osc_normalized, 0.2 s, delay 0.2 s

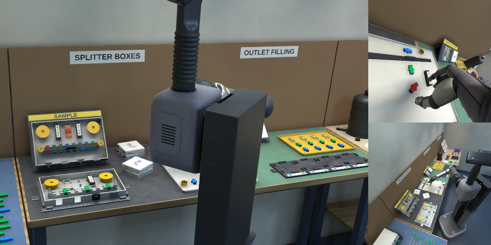R 232 -516 72, 1 1 -100, -11 -99 -1, 30, tips 12 10 105, 12 68 105, 5 36 62, -8 34 55. Base. Camera -486 1126 857, 40 -85 -36, -89 -44 6

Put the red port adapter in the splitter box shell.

[-0.003, -0.001, -0.015, 0.000, 0.000, 0.000, 0.26, 0.000, 0.000, 0.000, 0.000, 0.000, 0.000, 0.000, 0.000, 0.000, 0.000, 0.000, 0.000, 0.000, 0.000, 0.000]
